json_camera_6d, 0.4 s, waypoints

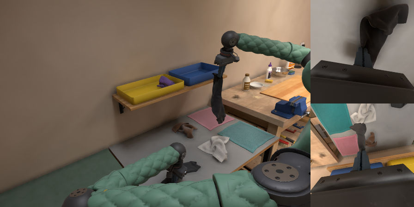R 381 -168 1190, -6 81 58, -81 29 -50, 3. L 101 411 1078, -2 87 50, -77 -33 55, 2. Camera 856, -6 -90 -43
{"right": {"position": [0.381, -0.168, 1.190], "rotation": [0.578, 0.500, -0.646, -0.814, 0.294, -0.500], "gripper": 0.003}, "left": {"position": [0.101, 0.411, 1.078], "rotation": [-0.639, 0.372, -0.673, -0.769, -0.328, 0.549], "gripper": 0.002}}

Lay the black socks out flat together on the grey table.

{"right": {"position": [0.381, -0.168, 1.190], "rotation": [0.577, 0.500, -0.646, -0.815, 0.295, -0.499], "gripper": 0.003}, "left": {"position": [0.097, 0.404, 1.077], "rotation": [-0.646, 0.369, -0.668, -0.763, -0.279, 0.583], "gripper": 0.004}}
